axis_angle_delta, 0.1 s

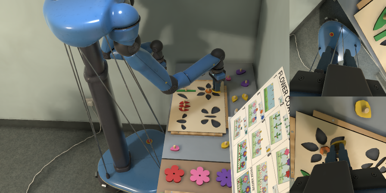R 526 -5 60, 0 -1 -100, 26 -96 1, 10. L 221 160 73, 1 0 -100, 46 -89 0, 35. Base. Camera 133 -1282 1185, -1 76 -65, 99 -9 -13

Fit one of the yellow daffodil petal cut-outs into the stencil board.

right position: 0.0 0.1 -1.4; rotation: 0.72 -0.14 0.68 0.6; gripper: 0.0
left position: 0.0 0.0 0.0; rotation: -0.62 -0.78 -0.06 0.1
base: 0.0 0.0 0.0
